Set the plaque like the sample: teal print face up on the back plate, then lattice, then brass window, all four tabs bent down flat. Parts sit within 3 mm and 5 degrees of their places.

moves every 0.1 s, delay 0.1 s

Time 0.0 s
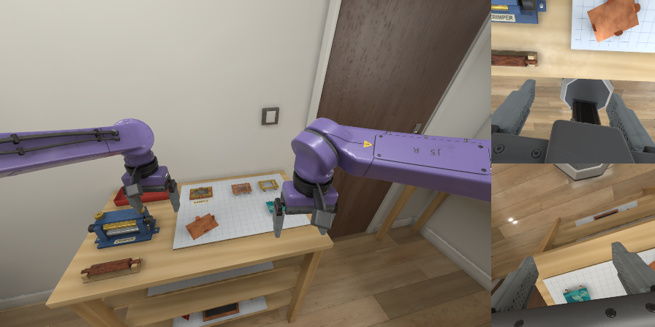C533 R529591315500600500400500494094e601536271 L436599339500600500600500506094e404527262

hold
B502500504
B508500516
B515500532
R498501503 L498501502 B523501547
B529502559
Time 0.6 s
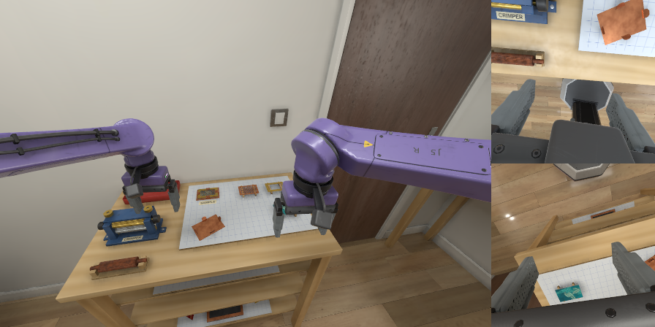C533 R528591315500600500400500494094e601536269 L435598339500600500600500506094e405527264

L497502502 B533502567
R498500501 L497501500 B535502571
B536502572
B535502571
B532502565
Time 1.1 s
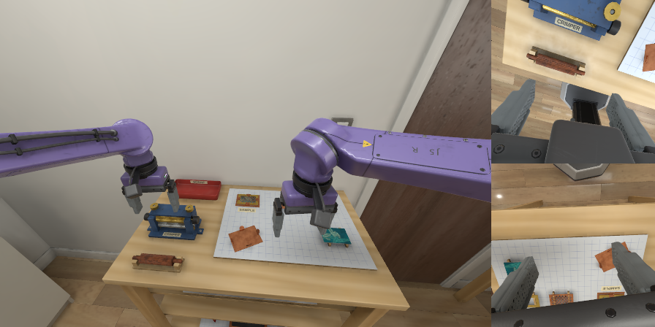C533 R528591315500600500400500494094e602536267 L435599338500600500600500506094e405527263

B527502555
B521501541
L502499498 B513501525
L503498498 B505500511
R503499497 L504498498
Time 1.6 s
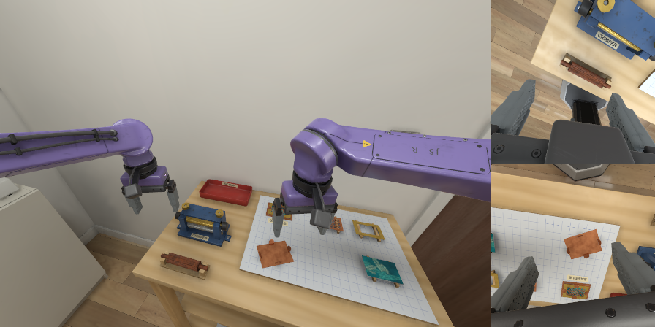C533 R529591314500600500400500494094e601535270 L435599338500600500600500506094e405527261

hold
hold
hold
hold
hold
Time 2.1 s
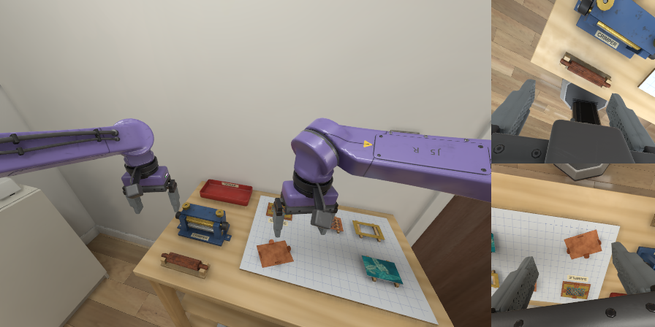C533 R529591315500600500400500494094e601536271 L436599338500600500600500506094e404527262

hold
R510504500500508500500
R521509503500517500496
R535516505500528500500
R546520506500535500497
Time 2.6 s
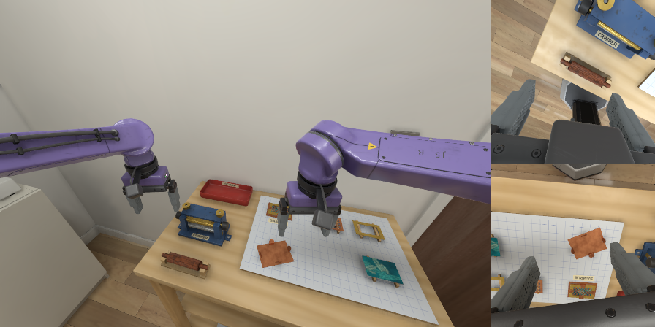C533 R532593315500600500400500504090e602537270 L436599339500600500600500506094e405527262

R553523507500541500500
R556525507500543500500
R557526507500545500500
R557526507500545500495
R558526507500546499500e529537479
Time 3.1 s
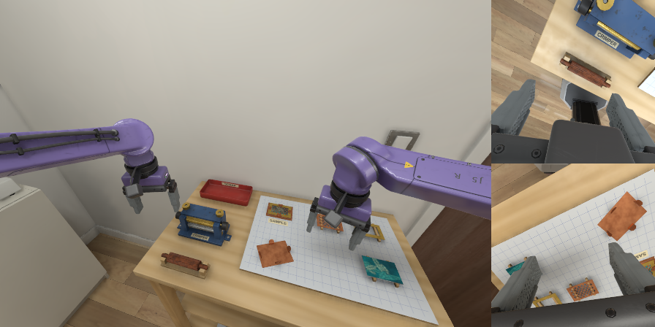C533 R552602318499600500417499555082e614546263 L436599339500600500600500506094e404527262

R558526507500546499500e528542480
R558526507500546499500e525544481
R558526508500546499495e523547480
R558526508499546499500e519546481
R559527508499546499497e515543481
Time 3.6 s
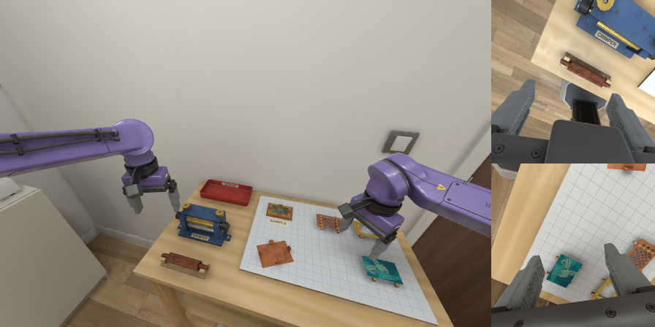C533 R574612321499600500463499593077e625562255 L436599338500600500600500506094e404527262

R558531508500545499500
R555537507500543499500
R545546505500534499500
R533553504500525499500
R519552502500514499500
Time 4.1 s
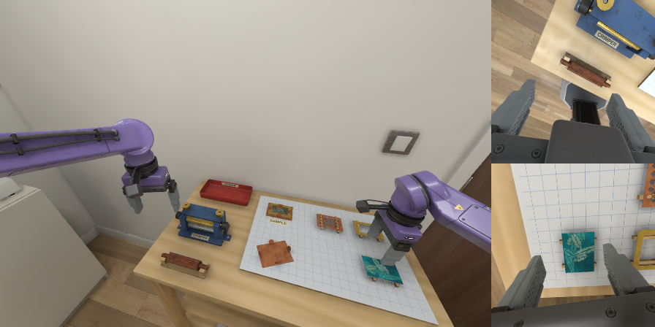C533 R595625324499600500518500598074e630577248 L436599339500600500600500506094e404527262

R509546501
R503530500
R501517499500501500500
R500506500
hold
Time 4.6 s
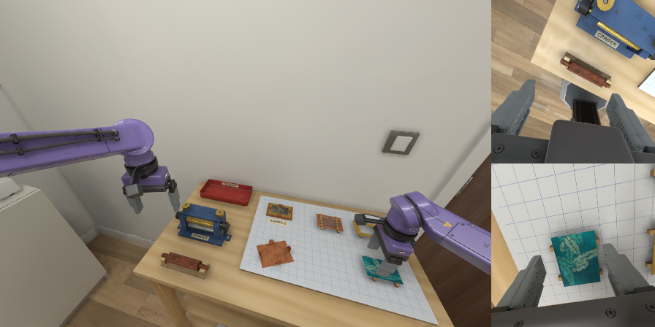C533 R598639324500600500526500596074e630582246 L436599338500600500600500506094e404527262

hold
hold
R500511501
R501521502501500500500
R501527502
R501526502
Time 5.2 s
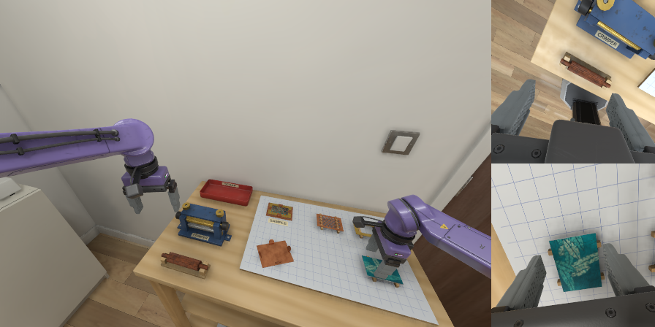C533 R598643324500600500527500596074e630582247 L436599339500600500600500506094e404527262

R501521501
R500515500
hold
hold
hold
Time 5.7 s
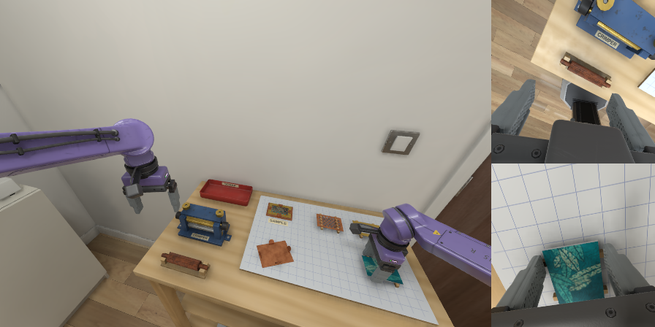C533 R599650325500600500527500596074e630581248 L436599339500600500600500506094e404527262

R500502500500500500497
hold
R500501500500500500497
R501501501500500500497
R501501501500501500497
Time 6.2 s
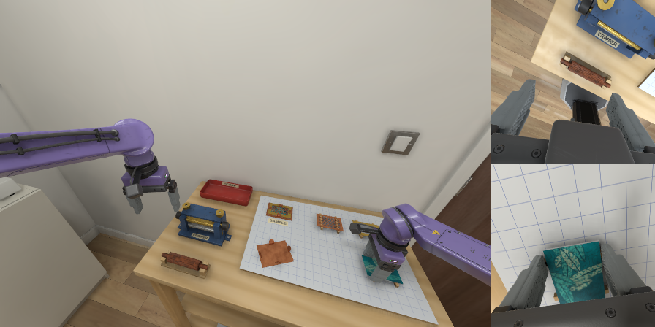C533 R599650325500600500526500596068e630581248 L436599339500600500600500506094e405527263

R500501501500501500497
R500501500500500500497
hold
R500501500500500500497
R500501500500500500497
R500501500500500500497
R500501500500500500497
R500501500500500500497
R500501500500500500497
R500501500500500500497
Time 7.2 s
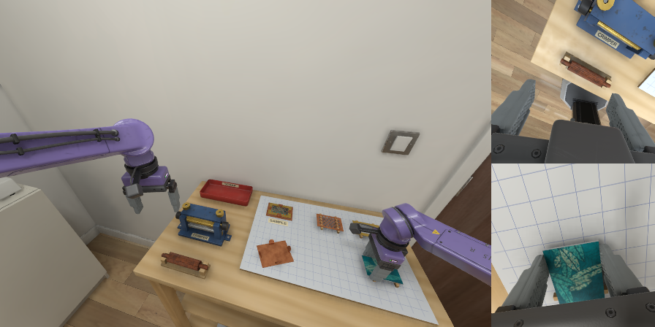C533 R599650325500600500527500596065e630581248 L436599339500600500600500506094e404527262

R500500500500500500497
R499491500500500500497
R496482500500499500497
R480477503500497501497
R462480505500494501497
R444487508499491501497
R433495509498489502497
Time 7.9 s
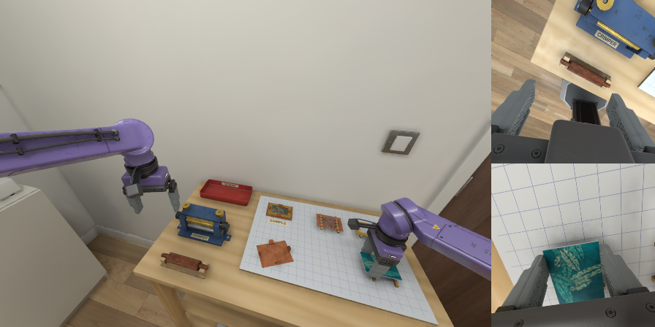C533 R594644325500600500524500597065e629578250 L435599339500600500600500506094e404527263

R428499510498489502497
R426502509498488503497
R425502509498488503497
R424502508498488503497
R424502509498488503497
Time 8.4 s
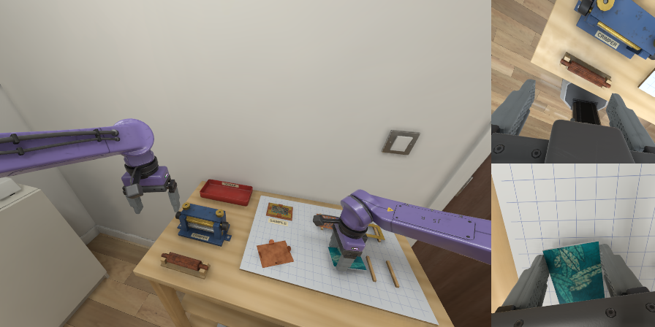C533 R568643329498600497510503599065e620563269 L436599338500600500600500506094e404527262

R424502509498488503497
R424502509498488503497
R425502510498488503497
R427501509498489502497
R430501509498489502497
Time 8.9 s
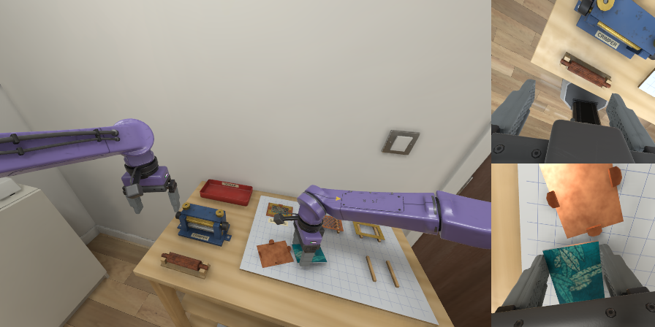C533 R540644333497600494494506600065e603558287 L436599338500600500600500506094e404527262

R439501507498491502497
R451501506499492502497
R468501504499495502497
R483500502500497501497
R493500501500499501497
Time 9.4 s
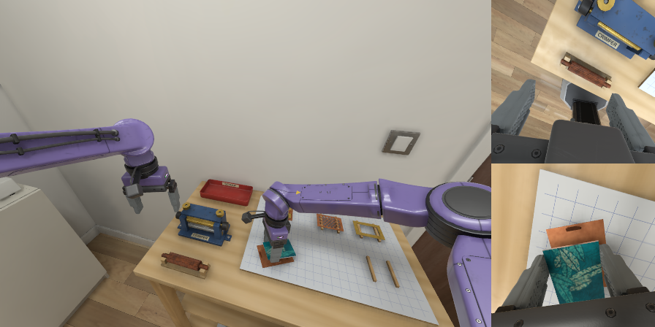C533 R518644335496599491482509598065e586559298 L436599338500600500600500506094e405527262

R498500500500500501497
R500500500500500501497
R500500500500500500497
R500500500501500500497
R499504500501500500497
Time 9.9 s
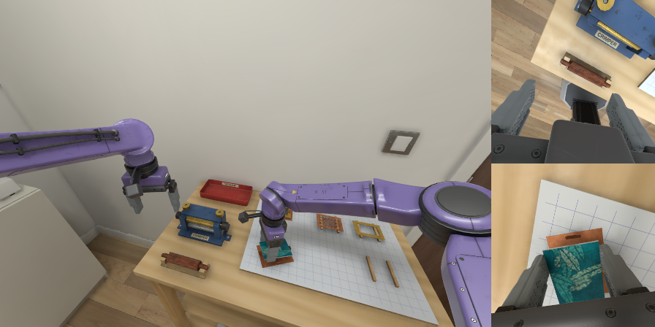C533 R516644336495599490481509598065e585560298 L436599338500600500600500506094e404527262

R499509500
R499512500500500499500
R500512500
R500509500
R500506500
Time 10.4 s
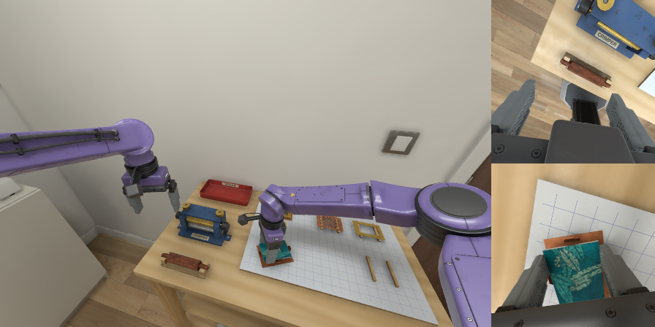C533 R516647336496599491481508598065e584561299 L436599338500600500600500506094e404527262

R501504501
R502502503500500500497
R502504503503500499497
R502506502507500497497
R500508500508500496500
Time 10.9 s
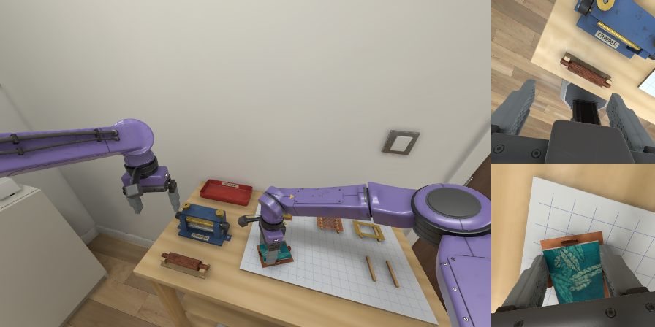C533 R516649336496600491481508598065e583562300 L436599338500600500600500506094e404527262

R500508499508500497497
R499506499
R499504499503500499510
R500501500501500499508
hold
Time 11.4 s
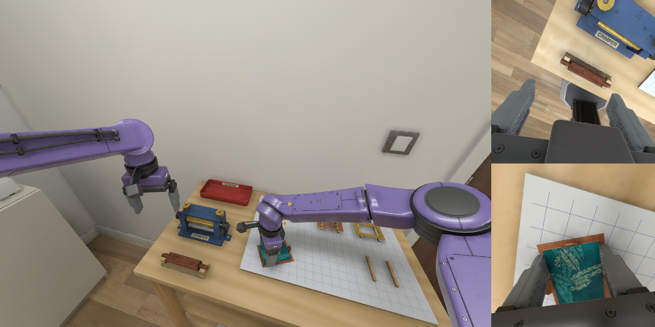C533 R516652336500600500481500598075e583561300 L436599339500600500600500506094e404527262

R500500500
hold
hold
R500489500
R501478500
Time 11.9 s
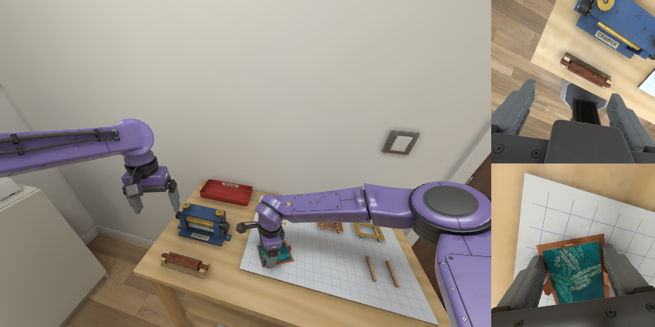C533 R516652336500600500481500598073e582561300 L436599338500600500600500506094e404527262

R504468502
R510467505500502500500
R526475515500506500500
R543486524500510500500
R557494533500513500500
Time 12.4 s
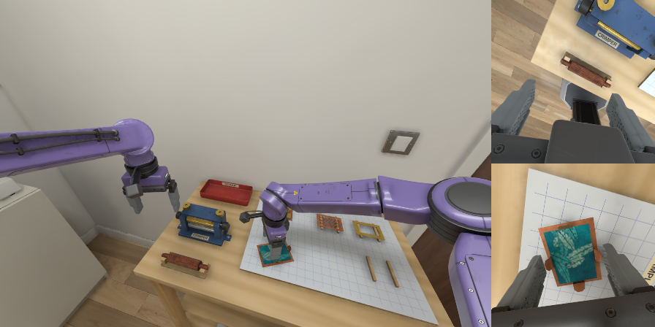C533 R520642339500600500484500599073e585556297 L436599339500600500600500506094e405527263

R565498537500514500500
R568499539500515500500
R569499539500515500500
R570499539500515500500
R570499540500515500500
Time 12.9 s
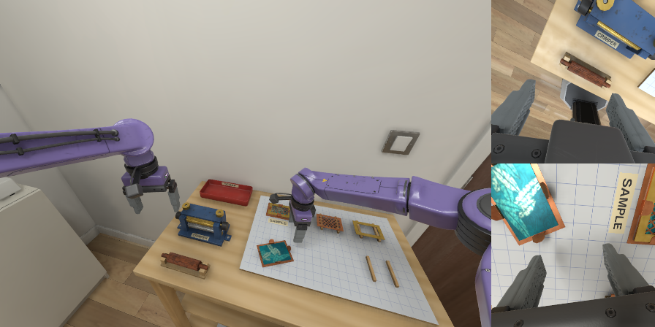C533 R545641353500600500503500600073e595558292 L436599338500600500600500506094e404527262

R570499539500515499500
R567499538501515499500
R558499532501513499500
R546499526501510500500
R529500517
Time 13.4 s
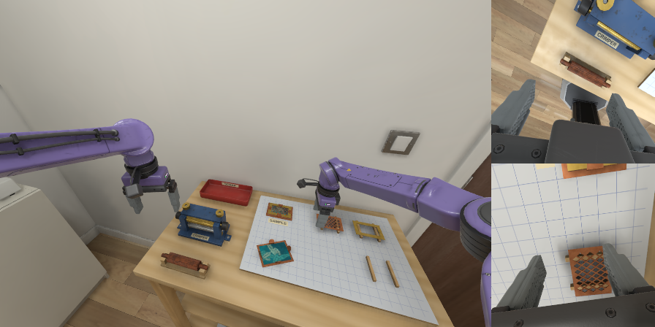C533 R570640367500600500522500597073e599562291 L436599338500600500600500506094e404527262

R515500509500503500500
R506500503
R502500501500501499500
hold
hold
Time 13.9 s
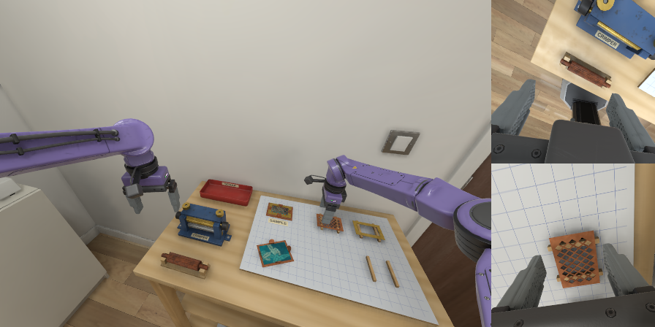C533 R576640371500600500526500596073e598564292 L436599338500600500600500506094e404527262

R500509501
R499519501
R499525501
R500525501
R500519500
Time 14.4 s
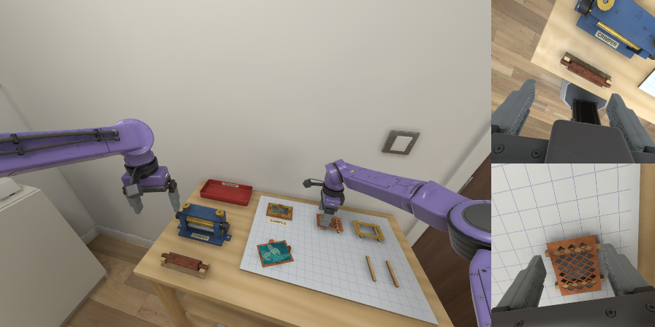C533 R576646371500600500526500596073e598566293 L436599338500600500600500506094e404527262

R500514500
hold
R500504500
hold
R500501500500500500497
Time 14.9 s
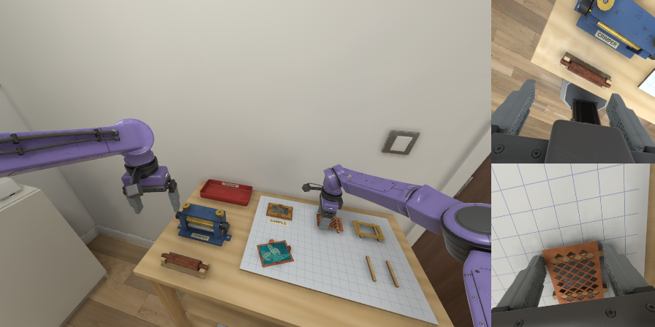C533 R576650371500600500527500596073e597568294 L436599339500600500600500506094e404527262

R500501500500500500497
R500501500500500500497
R500501500500500500497
R500501500500500500497
R500501500500500500497
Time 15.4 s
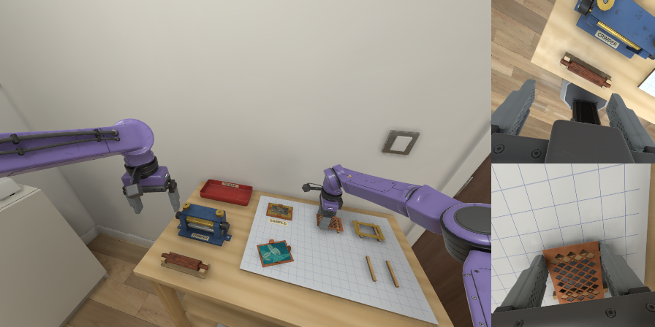C533 R576650371500600500527500596067e597569294 L436599339500600500600500506094e404527262

R500501500500500500497
R500501500500500500497
R500501500500500500497
R500501500500500500497
R500501500500500500497
R500501500500500500497
R500501500500500500497
R500501500500500500497
R500501500500500500497
R500500500500500500497
R500491500500500500497
R497482498500500500497
R484478491500497500497
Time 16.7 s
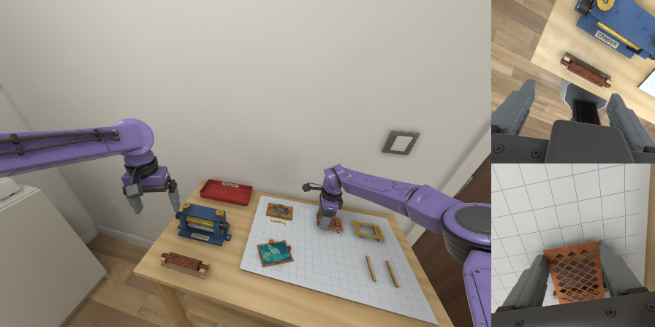C533 R576649371500600500526500596065e597568294 L436599338500600500600500506094e404527262

R468480481499494501497
R453488472499490502497
R445494467498488502497
R441499465498487502497
R439501464497486502497
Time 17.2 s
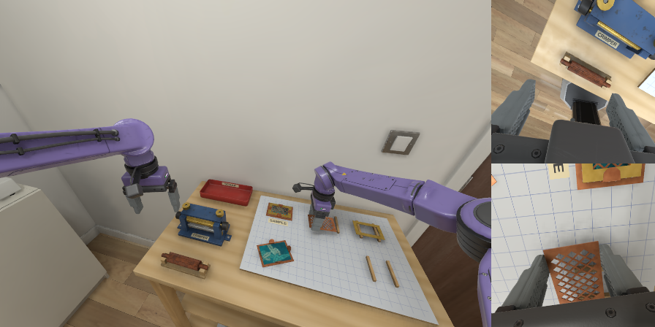C533 R562643363499600499517501599065e599563292 L436599339500600500600500506094e404527262

R438501464497486502497
R437501464497486502497
R437502463497487502497
R438502463497487502500
R440502464497487502500
